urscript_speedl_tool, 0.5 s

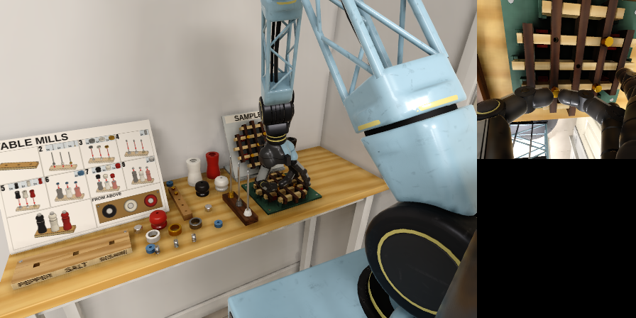R 127 494 789, 10 99 11, 90 -13 42, 5, tips 0 -16 158, 30 94 176, 0 12 160, -30 95 176. Base. Camera 547, 0 44 90, 100 1 0

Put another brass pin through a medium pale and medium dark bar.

speedl(in_tool([-0.001, -0.002, 0.020, 0.00, 0.00, 0.00]), a=5)
rq_move(255)
set_thumb([0.000, 0.000, 0.000])
set_index([0.000, 0.000, 0.000])
set_middle([0.000, 0.000, 0.000])
set_ring([0.000, 0.000, 0.000])
set_base([0.000, 0.000, 0.000])
